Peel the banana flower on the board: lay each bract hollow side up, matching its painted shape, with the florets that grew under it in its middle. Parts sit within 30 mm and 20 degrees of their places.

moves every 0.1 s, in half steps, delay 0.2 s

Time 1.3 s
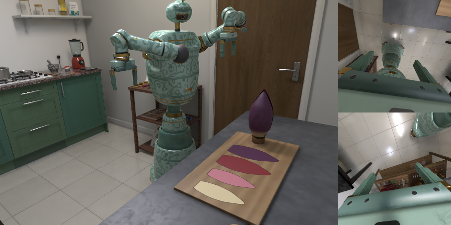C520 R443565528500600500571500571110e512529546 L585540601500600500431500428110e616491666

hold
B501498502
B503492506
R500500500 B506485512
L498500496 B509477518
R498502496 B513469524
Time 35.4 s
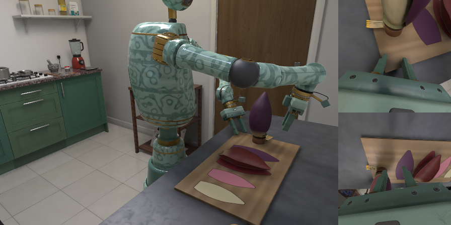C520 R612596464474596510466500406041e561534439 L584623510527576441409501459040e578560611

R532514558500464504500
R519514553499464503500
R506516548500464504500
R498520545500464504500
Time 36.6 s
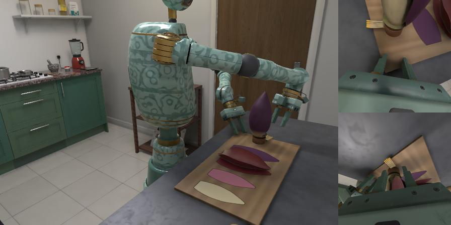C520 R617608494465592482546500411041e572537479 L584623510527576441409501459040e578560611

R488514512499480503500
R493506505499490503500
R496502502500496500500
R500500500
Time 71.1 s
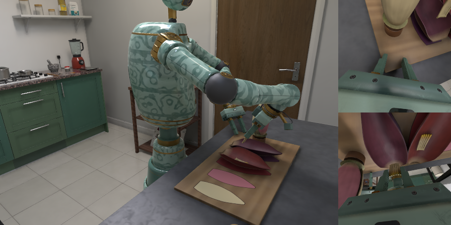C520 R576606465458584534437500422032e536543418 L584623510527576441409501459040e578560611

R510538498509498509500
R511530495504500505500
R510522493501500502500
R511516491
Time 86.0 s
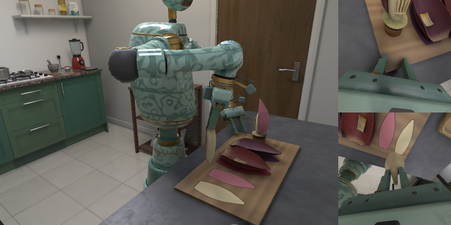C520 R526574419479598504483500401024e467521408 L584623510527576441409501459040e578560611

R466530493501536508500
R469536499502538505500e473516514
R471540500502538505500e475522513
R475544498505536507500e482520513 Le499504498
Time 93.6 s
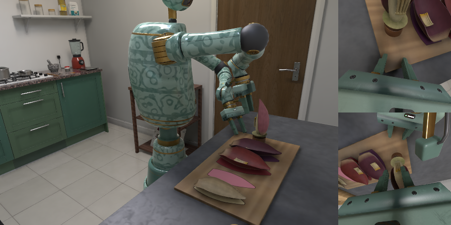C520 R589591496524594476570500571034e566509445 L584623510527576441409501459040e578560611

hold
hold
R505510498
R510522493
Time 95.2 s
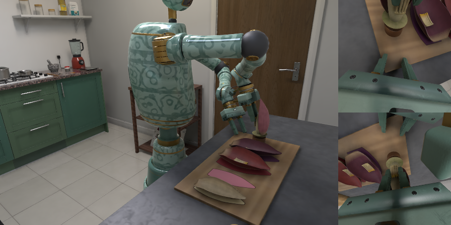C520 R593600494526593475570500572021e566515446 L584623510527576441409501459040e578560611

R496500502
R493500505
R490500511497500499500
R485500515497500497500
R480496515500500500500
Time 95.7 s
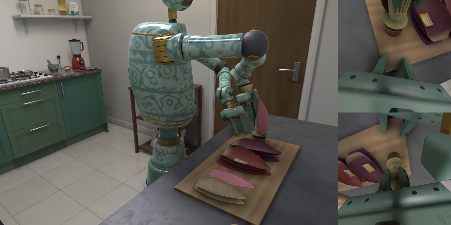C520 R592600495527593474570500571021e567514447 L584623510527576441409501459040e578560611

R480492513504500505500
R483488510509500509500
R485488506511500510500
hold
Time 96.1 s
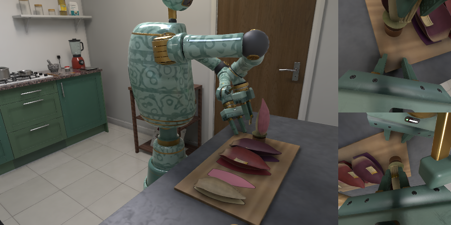C520 R588598498524594476570500571021e567514447 L584623510527576441409501459040e578560611

R498498501
hold
hold
R487494495504502505500
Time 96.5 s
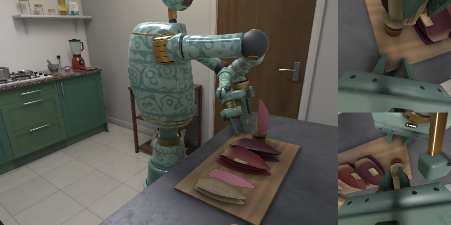C520 R587598498522595479570500571021e566514446 L584623510527576441409501459040e578560611

R473486492508506508500
R454476485512512512500
R445472479515518515500
R451476469514524511500
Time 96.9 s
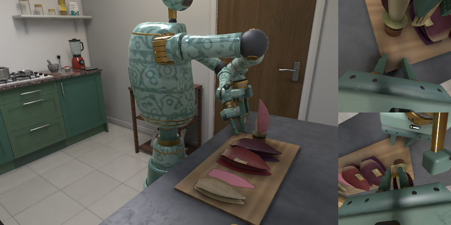C520 R581595497516597484573500568021e563513440 L584623510527576441409501459040e578560611

R464484463510530507500
R477494458504534505500
R486498454502536504500
R490500452500538500500
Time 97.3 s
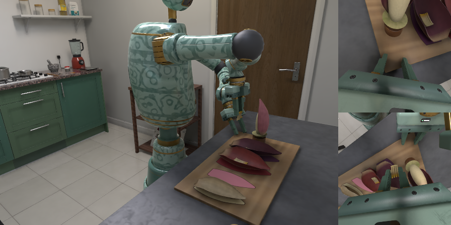C520 R572591489507599489586499551021e555514428 L584623510527576441409501459040e578560611

R488500453500538500500
R488500453500538500500
R490500454500536500500
R490500454500536500500
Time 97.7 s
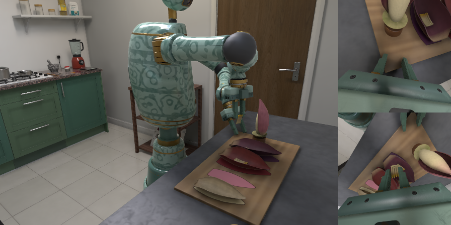C520 R570591478504599489597499524021e546515420 L584623510527576441409501459040e578560611

R492500451500538500500
R492500451498538501500
R494500452498538501500
R495500454500536500500
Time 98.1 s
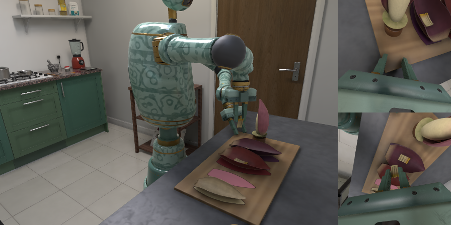C520 R568591468500599488600500496021e537516413 L584623510527576441409501459040e578560611

R495498454500536500500
R494498452500538500500
R496500451500538500500
R496502451498536501500
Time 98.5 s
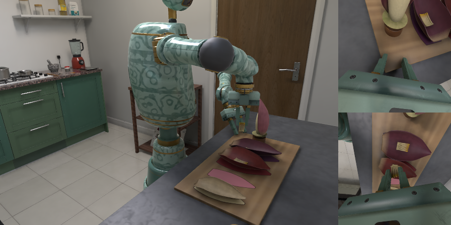C520 R567591457497599489595500468021e527517408 L584623510527576441409501459040e578560611

R494500452498536501500
R493500455498538501500
R489500457498538501500
R482502460496536502500
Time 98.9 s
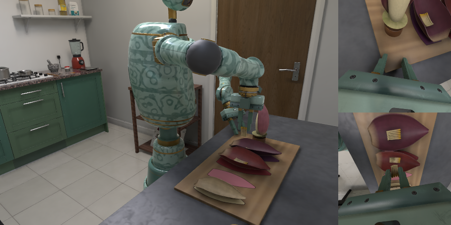C520 R565591447493599490582500442021e519518405 L584623510527576441409501459040e578560611

R473504464493536505500
R469504465492536508500
R468504466493536510500
R467504469495536509500
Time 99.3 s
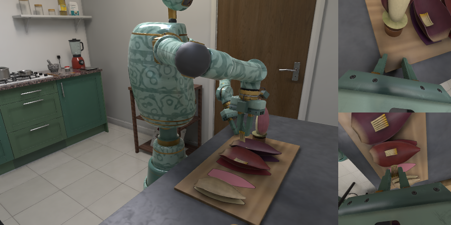C520 R560592439487599489563500422021e512519404 L584623510527576441409501459040e578560611

R467504469495536509500
R467504469495536509500
R467506469495534509500
R466504467496534511500
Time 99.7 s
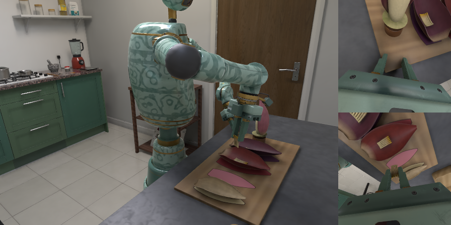C520 R553593432478597491539500408021e505520403 L584623510527576441409501459040e578560611

R468504466498536510500
R468504468498536510500
R467504469499536512500
R467504469500536511500
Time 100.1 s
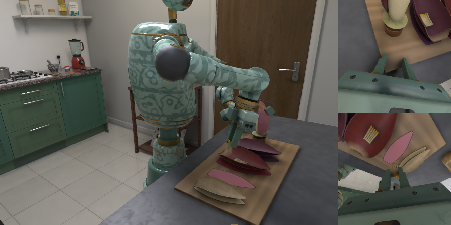C520 R545594424469595496513500401021e499520402 L584623510527576441409501459040e578560611

R467506469500536511500
R467506471500536511500
R469508470500536511500
R472514471502534510500
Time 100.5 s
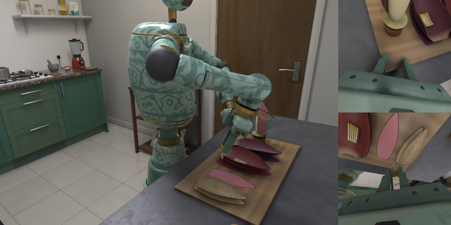C520 R538595418461592506485500401021e493521402 L584623510527576441409501459040e578560611

R475522474502534510500
R477528477502536510500
R480532480504536509500
R482534479505534507500
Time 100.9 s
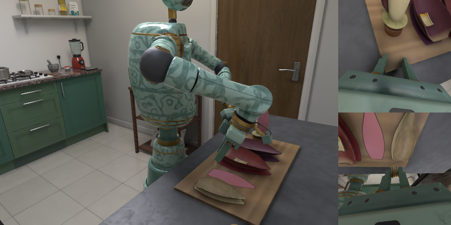C520 R532600412458589519459500409021e490521402 L584623510527576441409501459040e578560611

R483532481505532507500
R487524486502524505500
R491514491502514504500
R497506497501506502500
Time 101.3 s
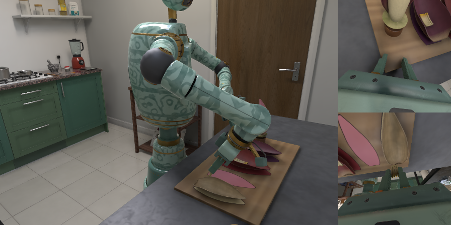C520 R528606408459585532439500421021e491522402 L584623510527576441409501459040e578560611

R500502500500502500500
R500500500
hold
hold
hold
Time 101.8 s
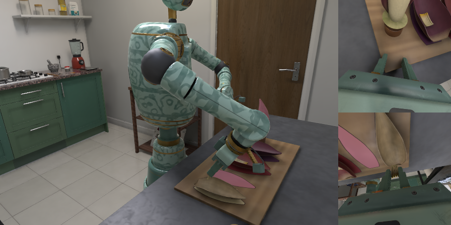C520 R528607407460585534436500423021e491522402 L584623510527576441409501459040e578560611

hold
R501500502
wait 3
R499508498501500502500
R498520496503498503500
R498532495504498505500
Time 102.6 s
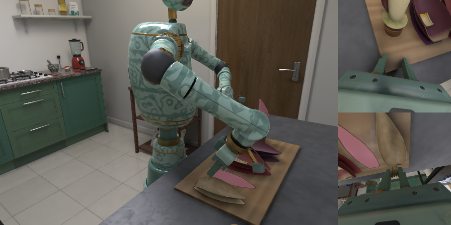C520 R528608407459585534436500423021e492522402 L584623510527576441409501459040e578560611

R497538493505498507500
R499536494505498507500
R503528492
R508520492501500502500
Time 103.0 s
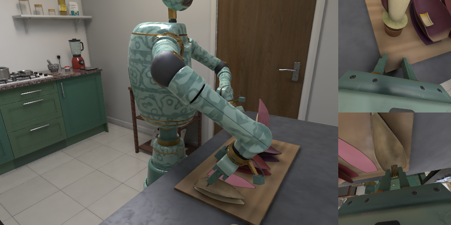C520 R527615406455582536438500422021e499525402 L584623510527576441409501459040e578560611

R511514491
R511514491500500500496
R509516491499500498509
R507514495
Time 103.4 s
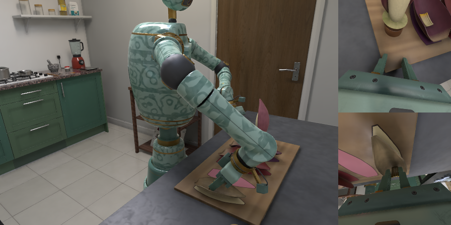C520 R529619404454581537437500422021e505527403 L584623510527576441409501459040e578560611

R503512497
R502504499500500500500
hold
hold
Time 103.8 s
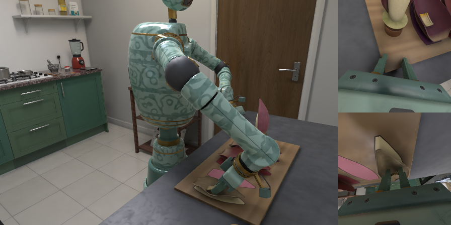C520 R530621403455581537437500422021e507528403 L584623510527576441409501459040e578560611

hold
hold
R500500500500500500510
R500500500500500500508
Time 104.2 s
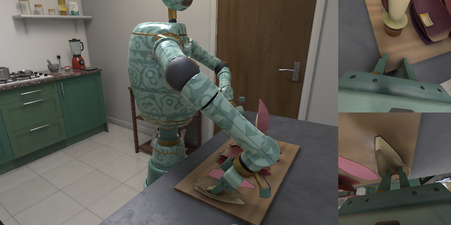C520 R530621403455581537437500422021e507528403 L584623510527576441409501459040e578560611

hold
hold
R501494497
R505480496499500498500
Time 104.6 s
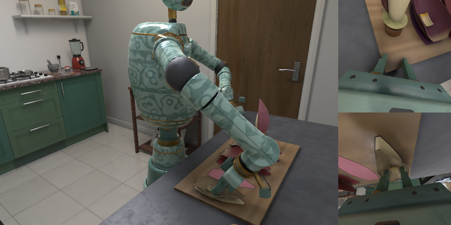C520 R530621403455581537437500422029e507528403 L584623510527576441409501459040e578560611

R509462496496500495500
R514442496492500492500
R523434507491500491528
R539438529491500489500
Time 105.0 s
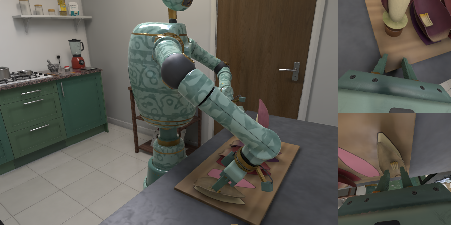C520 R532613402457584534437500422029e501524403 L584623510527576441409501459040e578560611

R551448550491502489500
R560456565491504489500
R566460574491502489500
R566462576490502487500
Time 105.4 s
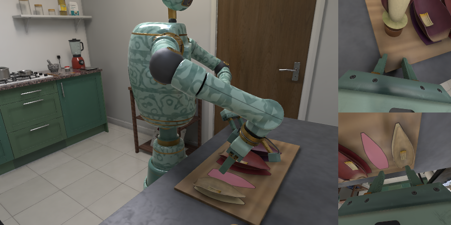C520 R543601412466590528436500423057e497522402 L584623510527576441409501459040e578560611

R566462576490504487500e537488499
R566462576492504486500
R566462576492502486500
R566464576490502487500
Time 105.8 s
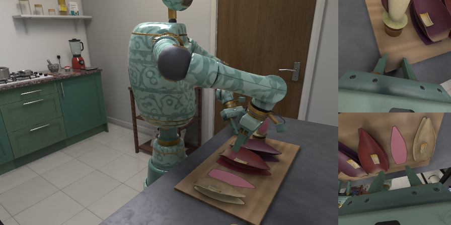C520 R557593429475595521435500424057e504519403 L584623510527576441409501459040e578560611

R566462576490504487500
R566462576490504487500
R563460573490502487500
R557454573490502487500
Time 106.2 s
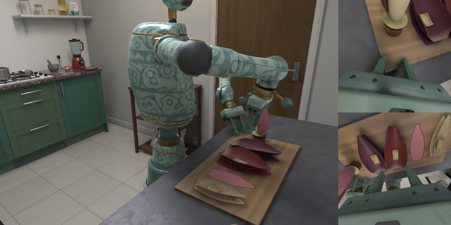C520 R572584446485598514433500426057e518517405 L584623510527576441409501459040e578560611

R550444572490504487500
R542436571490504487500e565462533
R545442572488502488500
R550454572489502490500
